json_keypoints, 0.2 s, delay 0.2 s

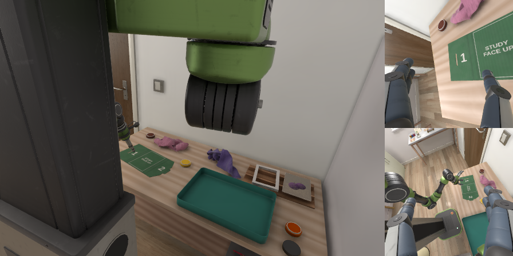R 342 8 1420, 9 74 -67, 95 -27 -17, 126, tips 0 -75 146, 12 74 147, -12 74 147. L 495 359 906, 69 33 -65, -33 -65 -68, 126, tips 0 75 145, 12 -74 147, -12 -74 147. Base. Camera -274 -300 1412, 85 33 -41, 39 -92 6
{"right": {"points": [331.1, -80.6, 1500.7, 272.9, 27.6, 1432.7, 411.2, -12.3, 1407.6], "thumb": [0.0, -75.0, 145.6], "index": [11.5, 73.6, 146.7], "middle": [-11.5, 73.6, 146.7]}, "left": {"points": [412.5, 319.0, 984.2, 470.3, 310.9, 856.4, 519.0, 406.1, 956.0], "thumb": [0.0, 75.2, 145.4], "index": [11.5, -74.1, 146.5], "middle": [-11.5, -74.1, 146.5]}, "base": [0.0, 0.0, 0.000]}

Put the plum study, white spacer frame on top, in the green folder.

{"right": {"points": [331.2, -81.6, 1500.8, 272.9, 26.7, 1432.9, 411.2, -13.1, 1407.8], "thumb": [0.0, -74.0, 145.9]}, "left": {"points": [412.6, 318.4, 984.4, 470.5, 310.4, 856.7, 519.2, 405.5, 956.4]}, "base": [65.3, -27.6, -0.239]}
